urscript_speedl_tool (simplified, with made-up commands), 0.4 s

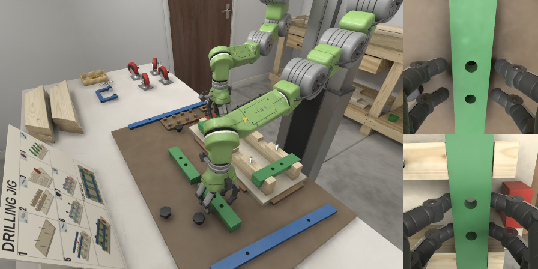R 63 537 801, 0 100 0, -53 0 85, 31, tips 19 -23 146, 18 24 146, -18 24 146, -18 -23 145. L 40 580 423, 0 100 0, 86 0 52, 48, tips 18 32 147, 18 -32 146, -18 -32 146, -18 32 147. Base. Camera 1481, -1 61 79, 100 1 0

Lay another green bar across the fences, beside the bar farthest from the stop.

right: speedl(in_tool([-0.001, -0.001, -0.004, 0.00, 0.00, 0.00]), a=5)
right: rq_move(219)
right: set_thumb([0.000, -0.067, 0.034])
right: set_index([0.000, 0.090, 0.055])
right: set_middle([0.000, 0.090, 0.055])
right: set_ring([0.000, -0.087, 0.052])
left: speedl(in_tool([0.001, 0.001, 0.006, 0.00, 0.00, 0.00]), a=5)
left: rq_move(192)
left: set_thumb([0.000, -0.027, 0.000])
left: set_index([0.000, 0.027, 0.002])
left: set_middle([0.000, 0.025, 0.002])
left: set_ring([0.000, -0.028, 0.000])
set_base([0.000, 0.000, 0.000])
